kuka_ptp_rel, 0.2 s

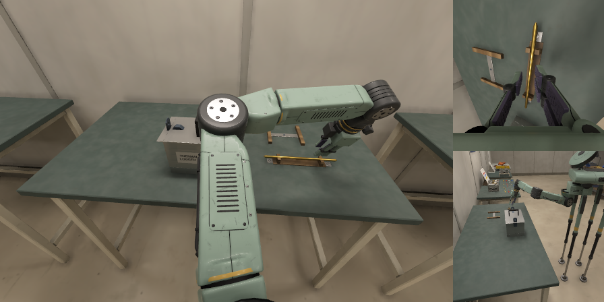R joints -33 109 89 93 96 90 7, 829 -91 99, 36 21 -91, -84 -34 -41, 24. Torso joints 617. Base. Camera 235 30 516, 71 28 -65, 36 -93 0

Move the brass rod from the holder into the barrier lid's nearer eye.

PTP_REL {A1 2.43, A2 -1.50, A3 2.29, A4 -1.85, A5 1.18, A6 -1.00, A7 3.03}
